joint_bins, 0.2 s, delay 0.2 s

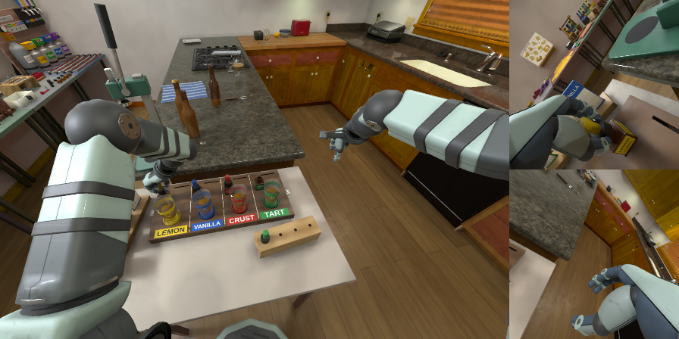R joints 129 16 51 77 52 -10 -26, 637 -131 251, 0 0 -100, 100 1 0, 46, tips 12 10 104, 20 68 106, 6 68 106, -9 34 55. L joints 125 17 3 90 57 -22 63, 477 450 98, 0 3 -100, 24 -97 -3, 22, tips 13 -23 104, 20 -57 105, 5 -57 105, -9 -36 47. Torso joints 746. Base. Camera 135 19 641, 68 16 -71, 22 -98 0

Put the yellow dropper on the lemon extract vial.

128 128 128 128 128 128 128 145 128 128 128 128 128 128 128 128 128 128 128 128 127 128 128 128 127 129 129 23 128 128 128 128 128 128 128 128 128 128 128 128 128 128 128 128
